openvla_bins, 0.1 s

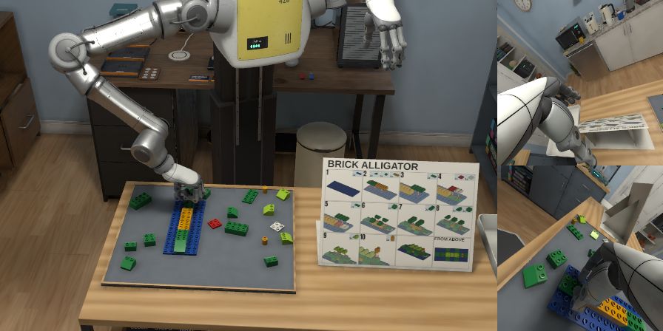R -182 109 1877, -1 81 59, 100 5 -6, 3, tips 17 37 123, 18 65 124, 7 47 80, -11 43 71. L 321 -280 1539, -1 81 59, -36 -55 76, 104, tips 9 10 133, 25 -112 135, 6 -113 135, -11 -113 131. Base. Camera 1222, 1 -81 -58

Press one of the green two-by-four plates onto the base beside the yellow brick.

128 128 128 128 128 128 1 128 130 128 128 127 128 128 128 128 128 128 128 128 128 128 128 128 128 255 128 128 128 128 128 128 128 128 128 128 128 128 128 128 128
